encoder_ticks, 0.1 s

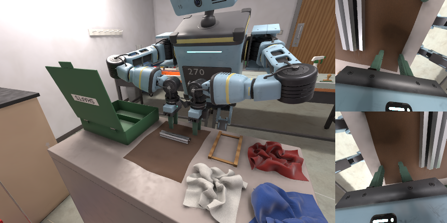R joints 107 29 -107 125 72 -78 10, 339 -89 13, 0 0 -100, 100 -1 0, 40. L joints 103 21 -102 119 72 -82 10, 345 39 13, 0 0 -100, -100 1 0, 40. Torso joints 417. Base. Camera 946 226 420, -78 -44 -44, -47 88 -5
3266,2376,835,3474,2864,1162,2160,40,3224,2282,888,3400,2867,1117,2163,40,417,0,0,2048

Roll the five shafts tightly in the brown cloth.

3263,2375,833,3470,2861,1165,2158,40,3221,2281,886,3397,2863,1120,2161,40,417,0,0,2048
